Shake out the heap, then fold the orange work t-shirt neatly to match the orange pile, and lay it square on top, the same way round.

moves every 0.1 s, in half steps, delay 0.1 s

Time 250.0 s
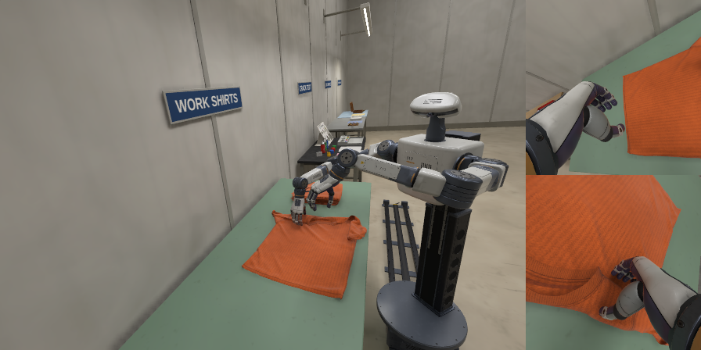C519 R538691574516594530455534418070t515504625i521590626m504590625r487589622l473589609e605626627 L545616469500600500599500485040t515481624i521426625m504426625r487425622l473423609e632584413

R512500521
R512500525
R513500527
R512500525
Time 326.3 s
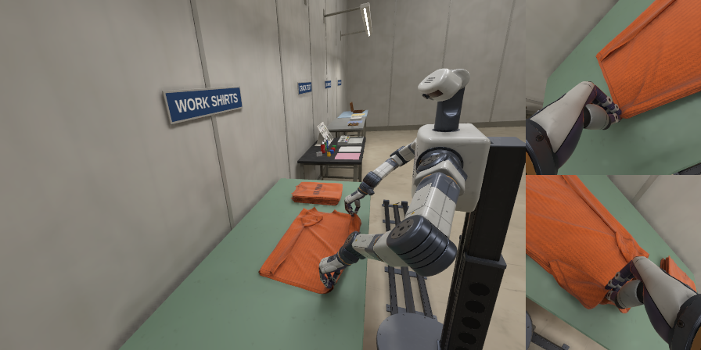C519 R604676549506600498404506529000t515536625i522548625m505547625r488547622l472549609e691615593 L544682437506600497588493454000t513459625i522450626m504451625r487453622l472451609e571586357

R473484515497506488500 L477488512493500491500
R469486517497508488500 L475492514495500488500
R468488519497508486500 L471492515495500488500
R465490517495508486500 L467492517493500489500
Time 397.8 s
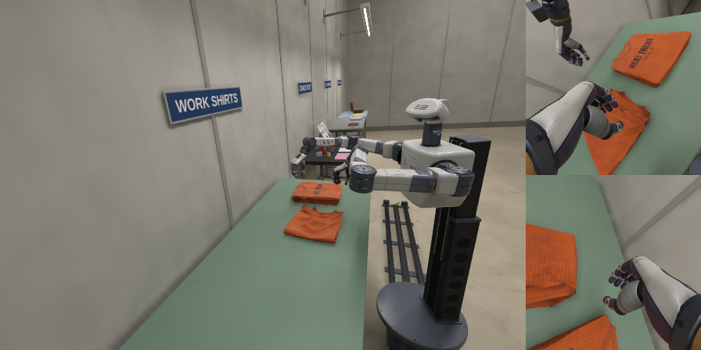C519 R546636627500600500410500456028t515525624i521568625m504568625r487569622l472571609e644601656 L603639583500600500566500425028t515475624i521431625m504431625r487431622l472429609e591595482

B482446501
B481441500
L500500502 B479438500
B478436500
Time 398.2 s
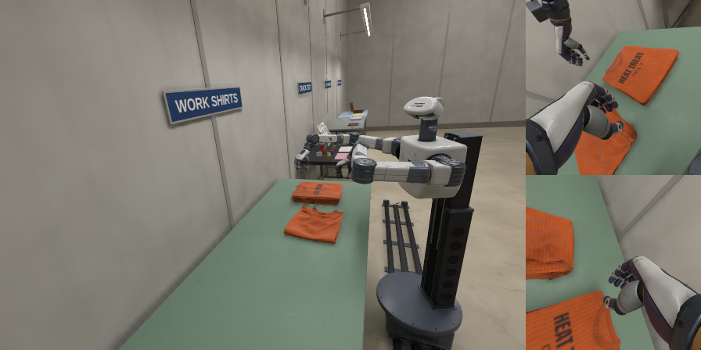C519 R557636652500600500410500456028t515525624i521568625m504568625r487569622l472571609e654601680 L614639608500600500566500425028t515475624i521431625m504431625r487431622l472429609e602595506

B478435500
B479437500
B480440501
B481445501
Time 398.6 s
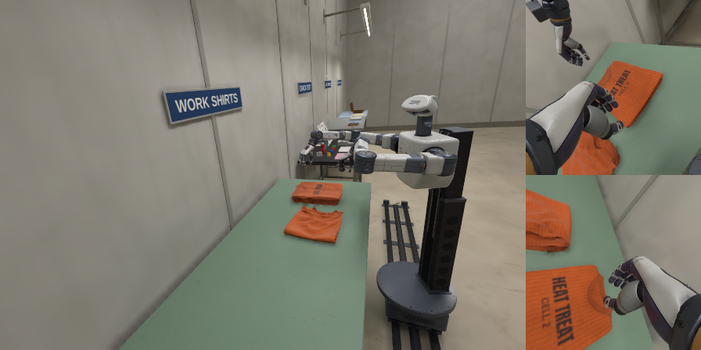C519 R568636675500600500410500456028t515525624i521568625m504568625r487569622l472571609e666601707 L624638631500600500566500425028t515475624i521431625m504431625r487431622l472429609e613595533

B483450500
B486457500
B488465500
B491473500
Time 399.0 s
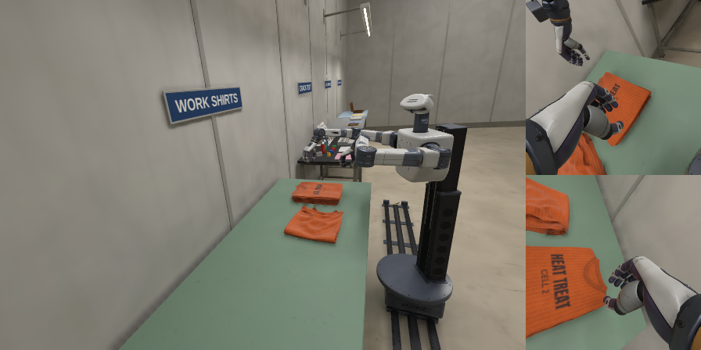C519 R576636696500600500410500456028t515525624i521568625m504568625r487569622l472571609e674601726 L633639651500600500566500425028t515475624i521431625m504431625r487431622l472429609e622595551

B494482500
hold
B500499507
B500501521
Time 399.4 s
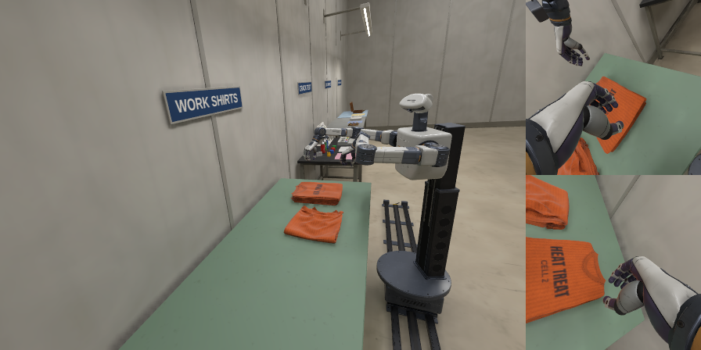C519 R577636698500600500411500455028t515525624i521568625m504568625r487569622l472571609e675601730 L635638654500600500566500425028t515475624i521431625m504431625r487431622l472429609e624595555

B500500538
B500499552
B499499561
B500499566
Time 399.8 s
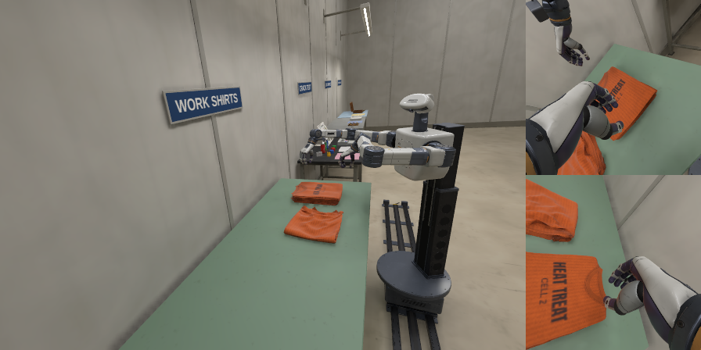C519 R563636670501600500419500441028t515525624i521568625m504568625r487569622l472571609e657601720 L626639636500600500578500437028t515475624i521431625m504431625r487431622l472429609e631595540

B500500566
B500500562
B500500551
B500500538
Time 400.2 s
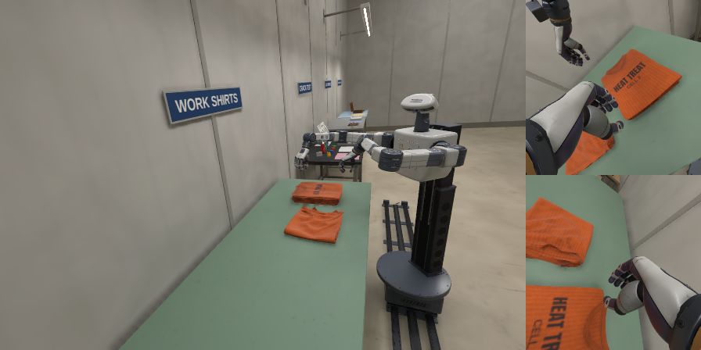C519 R553636642501600500430501429028t515525624i521568625m504568625r487569622l472571609e636601705 L621639619500600500587500451028t515475624i521431625m504431625r487431622l472429609e644595523

B500500521
hold
hold
hold
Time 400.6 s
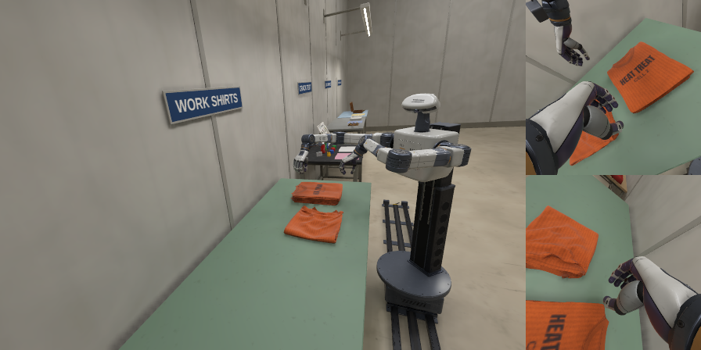C519 R552636636500600500432500426028t515525624i521568625m504568625r487569622l472571609e632601701 L621638615500600500589500454028t515475624i521431625m504431625r487431622l472429609e647595520

hold
hold
R499504494t500495500i500505500m500505500r500505500l500505500 L497504494500496502500t500505500i500496500m500495500r500495500l500495500
R499510492498498502500t500485500i500515500m500515500r501511500l501514500 L493510489500490504500t500515500i500485500m500485500r500485500l500486500
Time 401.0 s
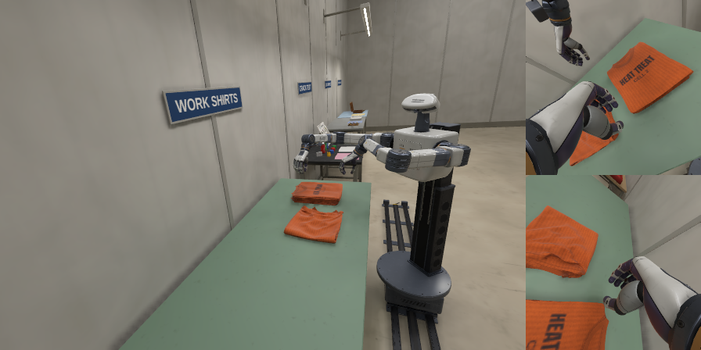C519 R552636635500600500433500426034t515522624i521571625m504571625r487571622l472574609e632601701 L621639615499600500590501456034t515477625i521429625m504429625r487428622l472426609e647595520

R499518486496496504500t500486500r500511500 L486518481500484504500i500486500r500488500
R496524482494496505500r500510500 L482522476501480506500r500491500
R496526478494494505500l500503500 L481524474501478508500l501497500
R496526478494494505500 L483524473501476508500
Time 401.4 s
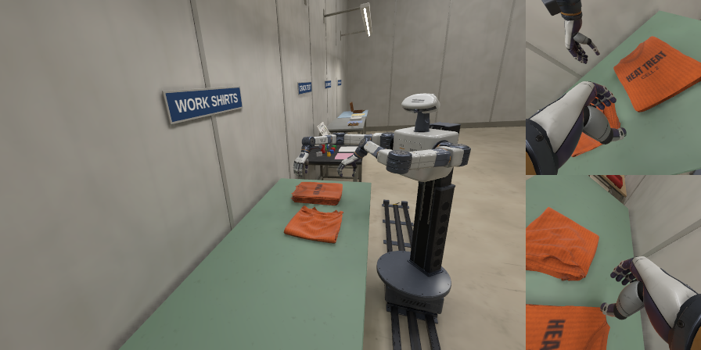C519 R551641631497600496435495424058t515510624i521583625m504583625r487583622l473586609e632603701 L617643610495600500595505468058t515490624i521417625m504417625r487417622l473415609e647597518

R498526480494494505500 L483524473503476508500l500499500
R498526480492496505500 L481524474501478508500
R498524478492496505500 L481524474501478506500
R496524478494494505500 L481524474501476506500
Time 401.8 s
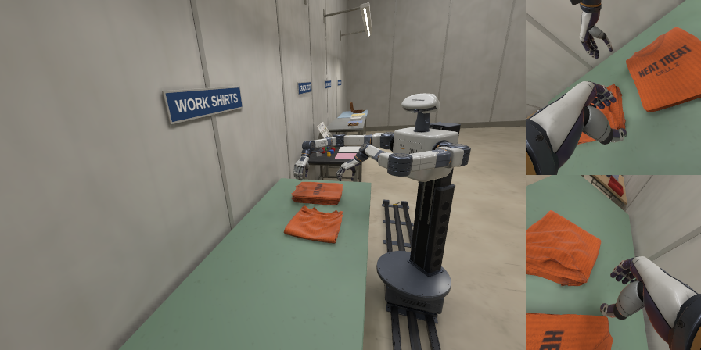C519 R550646627494599492438490422058t515510624i521583625m504583625r487583622l473586609e631606700 L613648604490600500598510484058t515490624i521417625m504417625r487417622l472414609e647600517

R496526478494494505500 L481524472501476508500
R496526480494496505500 L481524472501478508500
R498526480494496505500 L481524474501478508500e500510498
R498524480494494505500 L482524476501478508500e498506502
